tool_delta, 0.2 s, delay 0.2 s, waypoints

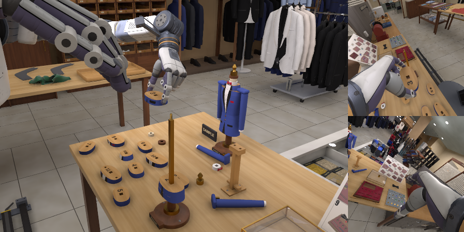R -105 92 238, 31 94 12, 88 -34 33, 96, tips 15 -12 123, 21 106 124, 4 106 125, -13 107 122, -28 104 102. L -48 292 809, -37 91 -21, -49 0 87, 53, tips 15 0 125, 15 -90 125, 7 -45 63, -10 -43 56, -22 -41 51. Camera 1458, 0 40 92, 100 0 0

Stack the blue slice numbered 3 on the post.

R500501500500500500500t500500500 L532409468499500503486t501478501i501521499m500500500r500500500l501501501
